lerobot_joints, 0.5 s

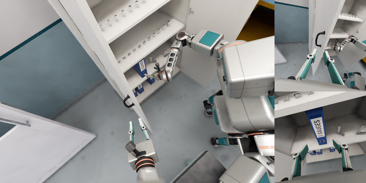R joints 129 46 -96 114 82 -138 -11, 752 -391 645, 52 -62 -58, -77 -64 -1, 100. L joints 151 40 -52 70 -94 101 -59, 783 192 1093, 27 -82 -50, -95 -31 0, 30. Torso joints 10. Camera 660 323 1689, 18 -44 -88, -98 -2 -19
{"right_j1.pos": 129.2, "right_j2.pos": 45.8, "right_j3.pos": -96.2, "right_j4.pos": 114.4, "right_j5.pos": 82.5, "right_j6.pos": -138.0, "right_j7.pos": -10.7, "right_grip.pos": 69, "left_j1.pos": 150.8, "left_j2.pos": 39.7, "left_j3.pos": -52.2, "left_j4.pos": 70.1, "left_j5.pos": -93.8, "left_j6.pos": 101.2, "left_j7.pos": -59.4, "left_grip.pos": 21, "t1.pos": 9.6}

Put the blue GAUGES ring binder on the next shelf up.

{"right_j1.pos": 129.5, "right_j2.pos": 44.9, "right_j3.pos": -96.6, "right_j4.pos": 115.0, "right_j5.pos": 85.4, "right_j6.pos": -140.8, "right_j7.pos": -7.5, "right_grip.pos": 69, "left_j1.pos": 150.8, "left_j2.pos": 39.7, "left_j3.pos": -52.2, "left_j4.pos": 70.1, "left_j5.pos": -93.8, "left_j6.pos": 101.2, "left_j7.pos": -59.3, "left_grip.pos": 21, "t1.pos": 9.6}
